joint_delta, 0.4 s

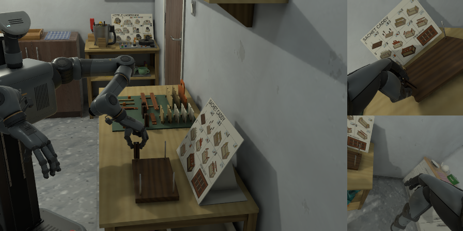R joints 25 65 5 124 62 -98 35, 534 -336 273, 0 0 -100, 100 0 0, 96, tips 17 -13 122, 29 106 123, 6 107 125, -18 107 121. L joints 70 68 -81 131 44 -95 118, 528 172 104, 4 2 -100, -80 -59 -4, 19, tips 17 -29 123, 25 -65 124, 6 -65 124, -14 -43 56. Torso joints 541. Base. Camera 1363 -1011 879, -45 80 -40, 87 49 2

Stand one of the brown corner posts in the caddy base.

R501500500500501499500500 L484491484490472512510485t501487496i499506499m500506498r500500500 B500500500
